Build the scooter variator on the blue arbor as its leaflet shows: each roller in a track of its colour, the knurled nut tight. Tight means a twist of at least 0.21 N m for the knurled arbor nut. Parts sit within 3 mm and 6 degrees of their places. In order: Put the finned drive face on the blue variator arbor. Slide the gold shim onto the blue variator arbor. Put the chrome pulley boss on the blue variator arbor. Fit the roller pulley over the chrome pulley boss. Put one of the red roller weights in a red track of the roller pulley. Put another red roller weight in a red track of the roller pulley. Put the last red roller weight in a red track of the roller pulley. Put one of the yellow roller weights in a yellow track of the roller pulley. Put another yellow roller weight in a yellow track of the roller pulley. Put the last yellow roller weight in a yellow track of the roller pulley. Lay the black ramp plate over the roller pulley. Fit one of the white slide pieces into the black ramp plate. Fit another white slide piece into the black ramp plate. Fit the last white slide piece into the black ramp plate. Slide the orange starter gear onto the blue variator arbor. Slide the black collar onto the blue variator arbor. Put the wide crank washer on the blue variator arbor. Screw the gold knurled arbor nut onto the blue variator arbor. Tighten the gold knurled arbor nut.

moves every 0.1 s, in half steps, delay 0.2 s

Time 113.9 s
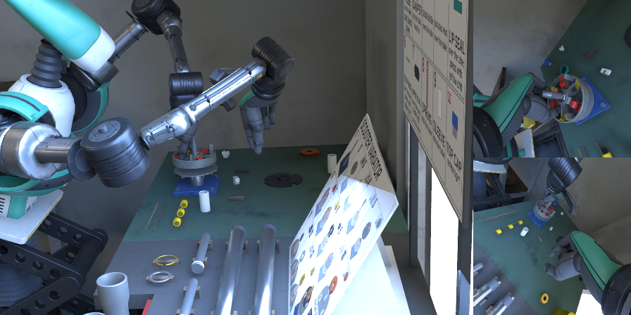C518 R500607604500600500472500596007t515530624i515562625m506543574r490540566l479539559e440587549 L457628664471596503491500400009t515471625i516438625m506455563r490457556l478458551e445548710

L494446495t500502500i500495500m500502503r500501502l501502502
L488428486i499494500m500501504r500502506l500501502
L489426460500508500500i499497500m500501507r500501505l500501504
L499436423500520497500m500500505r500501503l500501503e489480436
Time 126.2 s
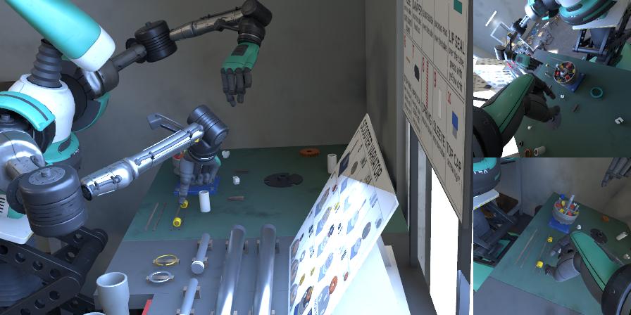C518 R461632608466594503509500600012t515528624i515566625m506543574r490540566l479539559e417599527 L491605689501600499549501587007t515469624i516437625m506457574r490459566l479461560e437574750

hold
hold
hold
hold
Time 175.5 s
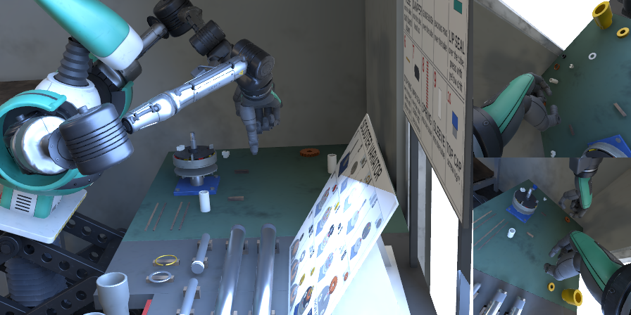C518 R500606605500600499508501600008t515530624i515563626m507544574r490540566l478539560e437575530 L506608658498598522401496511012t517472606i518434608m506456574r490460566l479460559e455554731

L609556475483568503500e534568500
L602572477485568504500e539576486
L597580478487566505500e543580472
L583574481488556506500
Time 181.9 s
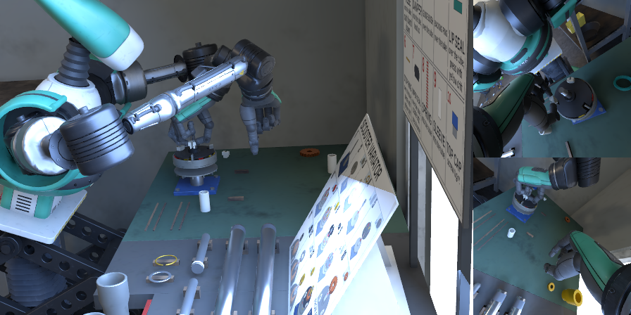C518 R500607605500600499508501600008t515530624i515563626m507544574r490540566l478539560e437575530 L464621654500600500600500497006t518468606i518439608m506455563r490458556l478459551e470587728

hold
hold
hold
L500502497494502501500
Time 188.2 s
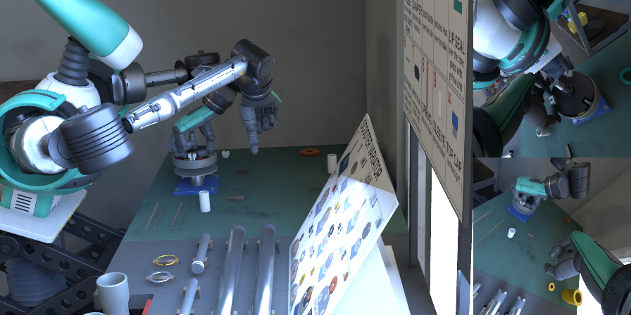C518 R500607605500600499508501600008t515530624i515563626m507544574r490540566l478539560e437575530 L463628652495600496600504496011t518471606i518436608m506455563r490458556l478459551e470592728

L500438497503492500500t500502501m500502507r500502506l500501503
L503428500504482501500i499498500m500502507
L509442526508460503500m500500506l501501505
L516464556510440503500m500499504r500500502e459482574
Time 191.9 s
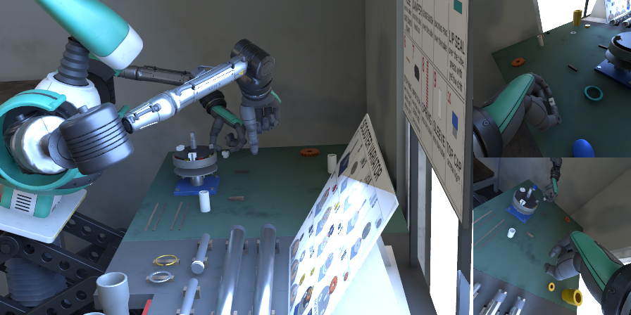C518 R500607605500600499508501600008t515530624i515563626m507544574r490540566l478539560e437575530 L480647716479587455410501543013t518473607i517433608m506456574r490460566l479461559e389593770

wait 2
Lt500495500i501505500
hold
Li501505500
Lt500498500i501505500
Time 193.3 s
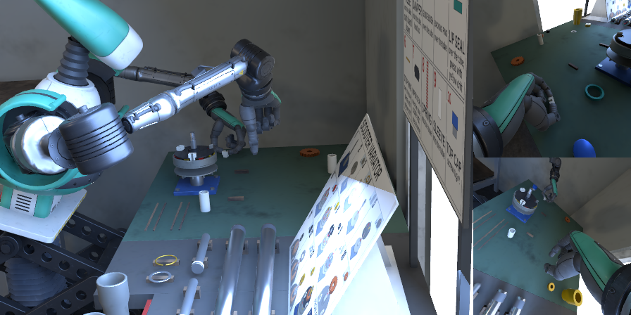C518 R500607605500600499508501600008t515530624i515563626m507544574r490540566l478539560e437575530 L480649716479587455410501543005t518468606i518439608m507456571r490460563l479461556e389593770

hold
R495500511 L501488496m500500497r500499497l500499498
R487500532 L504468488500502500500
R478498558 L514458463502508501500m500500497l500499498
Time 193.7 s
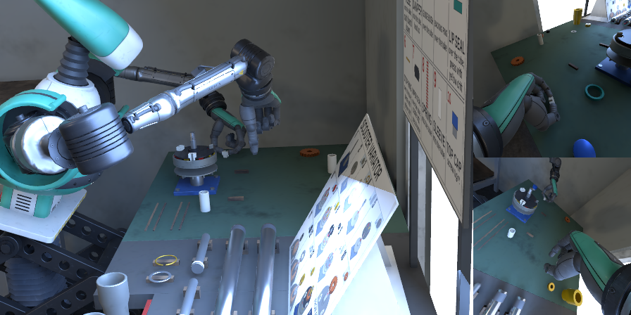C518 R500607605500600499508501600008t515530624i515563626m507544574r490540566l478539560e437575530 L480648716479587455410501543005t518468606i518439608m507456567r490460559l479460553e389593770

R469498584 L528460427502514501500
R466500592e523482526 L547460403500520500500m500499498r500499499l500499499
R467502587e525480530 L564452401500526500500
R475502569e520482527 L555446399500530500500
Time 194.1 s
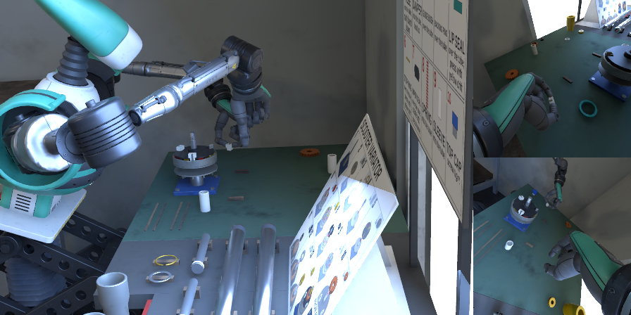C518 R494606619500600499508501600008t515530624i515563626m507544574r490540566l478539560e440574533 L484640705475587458413500550005t518468606i518439608m507456563r490459557l478459551e396592771

R483500544 L526446395498528499500r500498499
R488498523 L483448400498526499500
L442450406498526499500
L418444426500530497500
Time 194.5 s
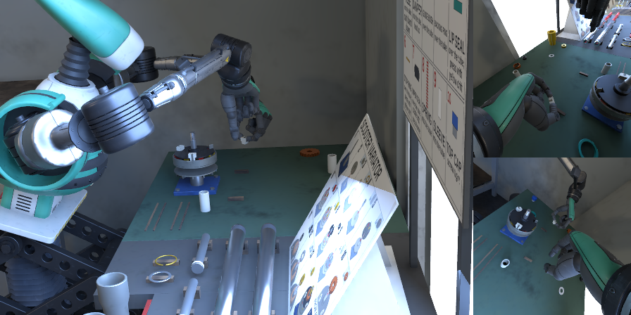C518 R490607632500600499508501600008t515530624i515563626m507544574r490540566l478539560e445570539 L493629683466587463426500567005t518468606i518439608m507455562r490457556l478458551e423592768

L414428455500538500500e517480493
L430446477500538500500
L456494483500528500500
L477528488499514502500
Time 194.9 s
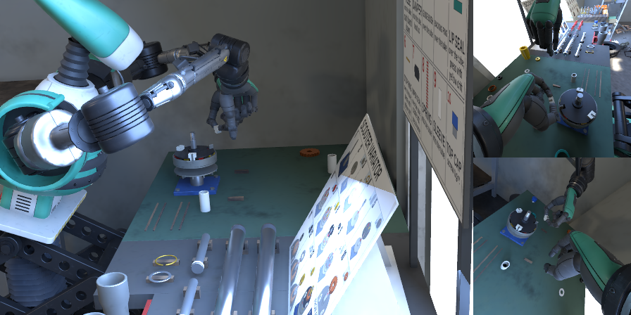C518 R489607633500600499508501600008t515530624i515563626m507544574r490540566l478539560e445570539 L476616670459587473445500584005t518468606i518439608m507455562r490457556l478458551e429590766

L492534497
L499524502
hold
hold
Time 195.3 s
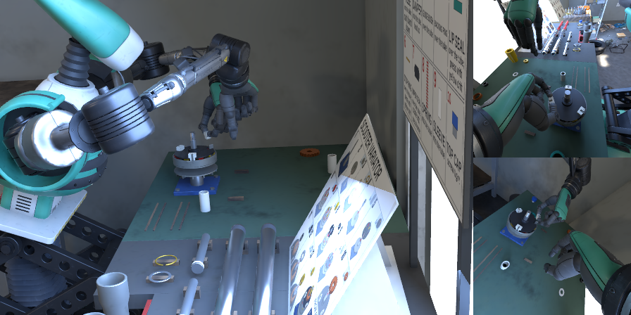C518 R489607633500600499508501600008t515530624i515563626m507544574r490540566l478539560e445570539 L471621668457587477453500588006t518468606i518439608m507455562r490457556l478458551e430590766

hold
L500500500
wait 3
L501502498501500496500
L502506497501500491500
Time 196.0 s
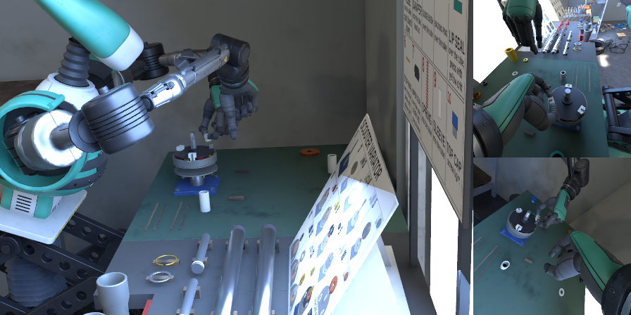C518 R489607633500600499508501600008t515530624i515563626m507544574r490540566l478539560e445570539 L471621668457587477453500588006t518468606i518439608m507455562r490457556l478458551e430590766

L500510497501498491500
L500512500
L500512500
L500508500
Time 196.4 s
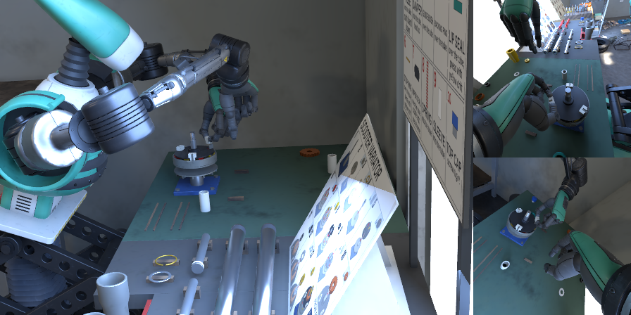C518 R489607632500600499508501600008t515530624i515563626m507544574r490540566l478539560e445570539 L472623667461589477453502588006t518468606i518439608m507455562r490457556l478458551e429590766

L498504499
hold
hold
hold
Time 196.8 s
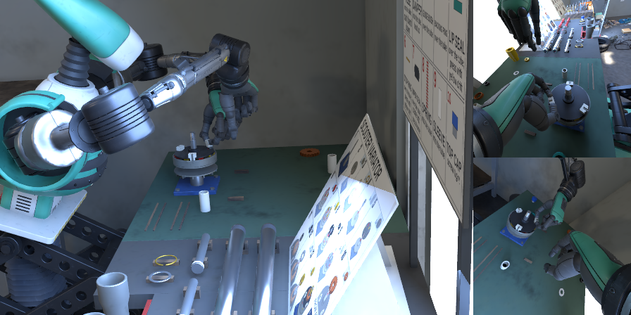C518 R489607633500600499508501600008t515530624i515563626m507544574r490540566l478539560e445570539 L472625667461589477453502588006t518468606i518439608m507455562r490457556l478458551e429591766

L502504501
L502508501499500502500
L502510501497500505500
L502508501495500506500
L500508500497500508500
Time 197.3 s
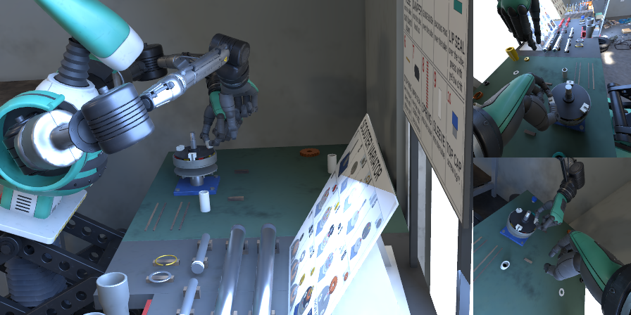C518 R489607633500600499508501600008t515530624i515563626m507544574r490540566l478539560e445570539 L472626667461589477453502588006t518468606i518439608m507455562r490457556l478458551e429591766

L500506500498500506500
hold
hold
hold
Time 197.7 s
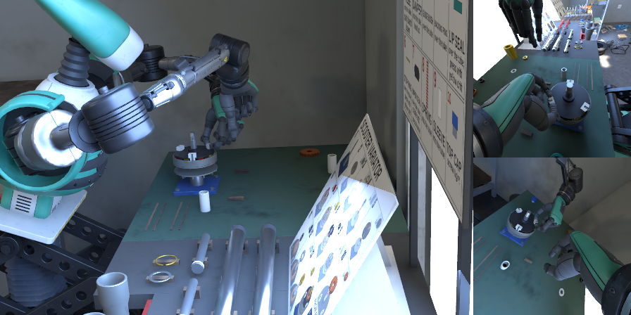C518 R489607633500600499508501600008t515530624i515563626m507544574r490540566l478539560e445570539 L472627667456586474452502588006t518468606i518439608m507455562r490457556l478458551e430592766

Lt501498499i501504498
Lt501500500i500501500
Lt500501500i500499500
Lt499502500i499498500
Lt499503500i500498500
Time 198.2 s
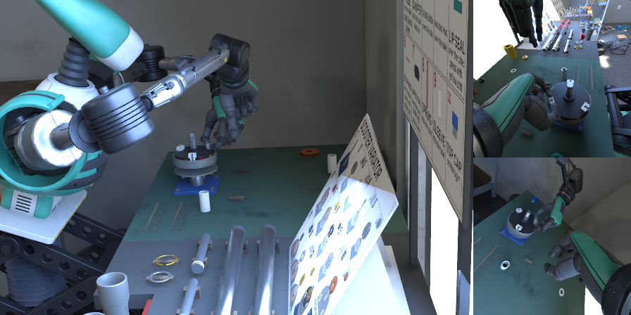C518 R489607633500600499508501600008t515530624i515563626m507544574r490540566l478539560e445570539 L472628667456586474452502588006t518468606i518439608m507455562r490457556l478458551e430592766

Li500498500
Li500498500m500501502r500501502l500501501
Lm500501506r500502504l501502503
L500490500m500500507r500503505l501502505
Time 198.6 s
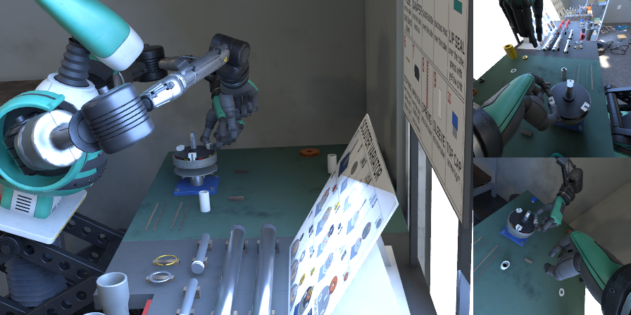C518 R489607633500600499508501600008t515530624i515563626m507544574r490540566l478539560e445570539 L472628667456586474452502588010t517471606i518436608m507455562r490457556l478458551e430592766

L500472500m500500506r500501506
L506452505t499505500i499495499m500500505
L517436510t499510501i499489499m500501504r500500504l500500502
L543450526502500497500t498514504i498485504
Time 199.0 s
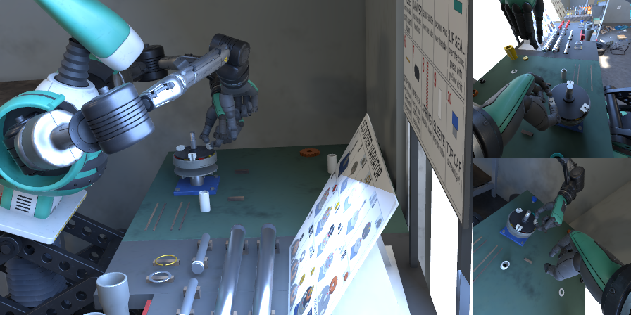C518 R489607633500600499508501600008t515530624i515563626m507544574r490540566l478539560e445570539 L472625668456586475452502588011t517471606i518435608m507456570r490460562l479461556e430591766

L572486547505502494500t498512505i498489505l500500502e517490493
L591516563504502491500i499494504m500500501l500500502
L597528567505502489500
L599532568508502489500
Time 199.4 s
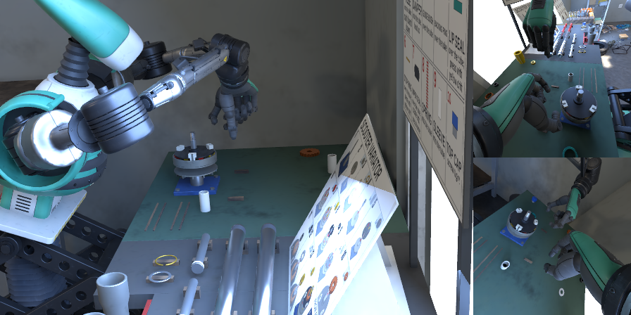C518 R489607632500600499508501600008t515530624i515563626m507544574r490540566l478539560e445570539 L482616674459588476453502588032t516486610i515420612m507457574r490460565l479461558e433589765

L599530568508502489500
L599530568508502489500
L599532568509502487500e545498471
L597532567508502486500e545498468
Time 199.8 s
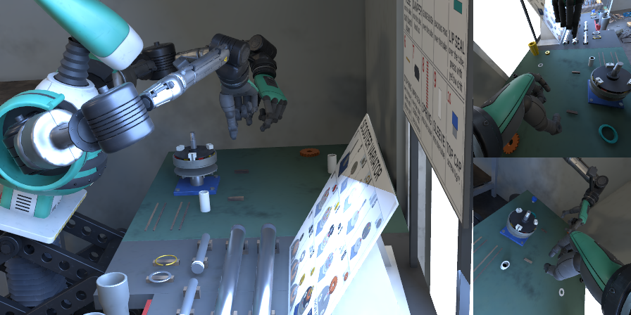C518 R489607633500600499508501600008t515530624i515563626m507544574r490540566l478539560e445569539 L503623689465592480454502589036t515489612i515418613m507457574r490460565l478461559e439590761

L595530566507502487500e550502462
L589528561508502489500e551504456
L576522552507502490500e547502455
L556516538506500492500
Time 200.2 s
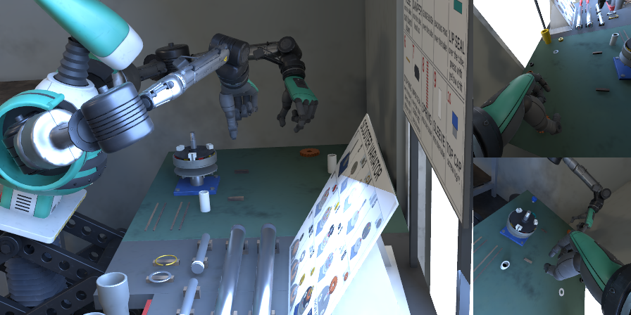C518 R489607633500600499508501600008t515530624i515563626m507544574r490540566l478539560e445570539 L525630704473595485456501590036t515488612i515418613m507457574r490460565l478461559e450591754

L536512526505500494500
L519506514
hold
hold
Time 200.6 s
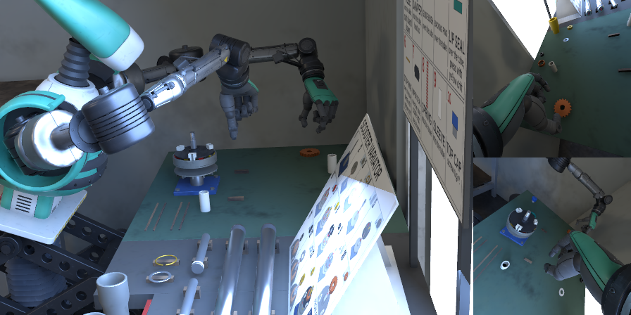C518 R489607633500600499508501600008t515530624i515563626m507544574r490540566l478539560e445570539 L538634713478597489457500590036t515488612i515418613m507457574r490460566l478461559e459591746

hold
hold
hold
L497514498
L492530494
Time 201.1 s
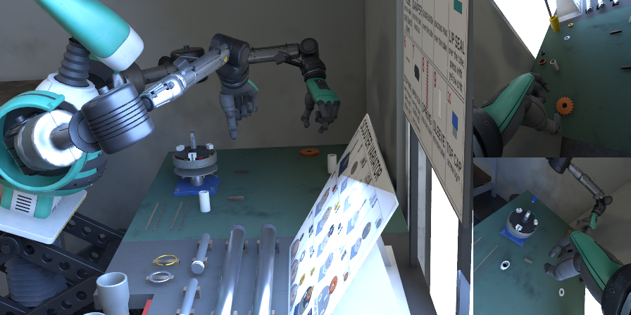C518 R489607633500600499508501600008t515530624i515563626m507544574r490540566l478539560e445570539 L539634714478597490457500590036t515488612i515418613m507457574r490460566l478461559e459591745

L487546493
L486552492
L487550493
L491540496
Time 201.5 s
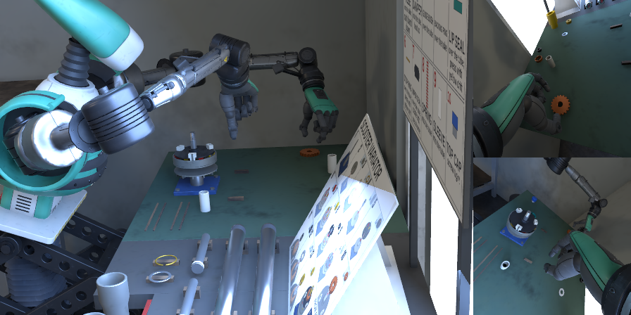C518 R489607633500600499508501600008t515530624i515563626m507544574r490540566l478539560e445570539 L537642712478597490457500590036t515488612i515418613m507457574r490460566l478461559e458594747

L494528498
L498516499
L500508500
hold
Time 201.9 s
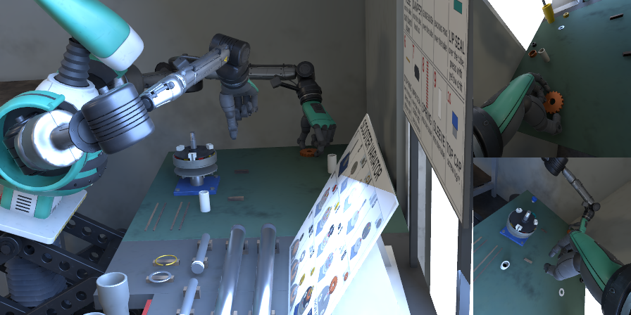C518 R489607633500600499508501600008t515530624i515563626m507544574r490540566l478539560e445570539 L535650712478597490457500590036t515488611i515418613m507457574r490460566l478461559e456597748

hold
R502500501 L498508499t500496496i500503496
L498510499t501494495i501505495
L500508500
L500504500t500499499i500500499
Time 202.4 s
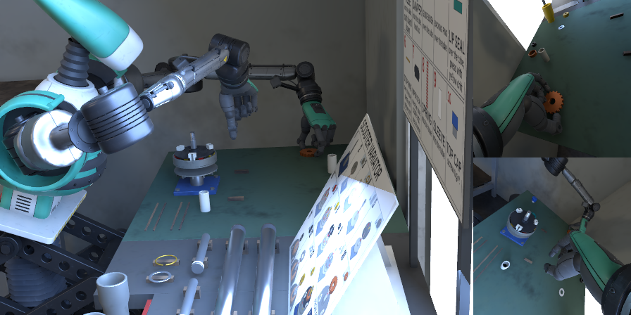C518 R489607633500600499508501600008t515530624i515563626m507544574r490540566l478539560e445570539 L535650712478597490457500590034t515487610i515419612m507457574r490460566l478461559e456598748

L500504500t500494499i501507499m500500499r500500499l501500499
Lt501486498i502514497m500500497r500500497l501500497
Lt501480496i503520494
L499504502m500500497r500500497l500500497
